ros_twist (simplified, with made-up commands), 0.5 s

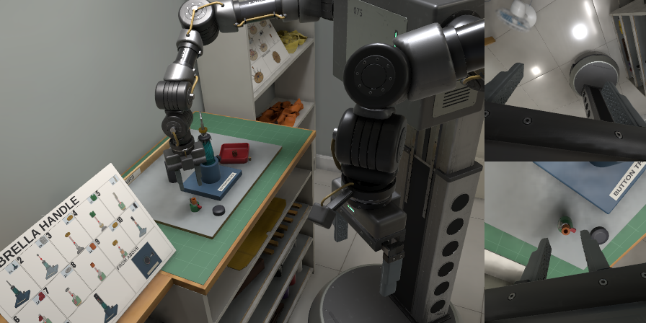R 564 -247 107, 0 0 -100, -100 8 0, 42. L 454 442 382, 0 0 -100, 0 -100 0, 110. Base. Camera 757 845 902, -26 -79 -56, -92 37 -10

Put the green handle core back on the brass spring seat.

right_twist: {linear: {x: 0.000, y: 0.001, z: -0.040}, angular: {x: 0.00, y: 0.00, z: 0.00}}
right_gripper: {position: 0.042}
left_twist: {linear: {x: 0.000, y: 0.000, z: 0.000}, angular: {x: 0.00, y: 0.00, z: 0.00}}
left_gripper: {position: 0.110}
cmd_vel: {linear: {x: 0.000, y: 0.000}, angular: {z: 0.000}}
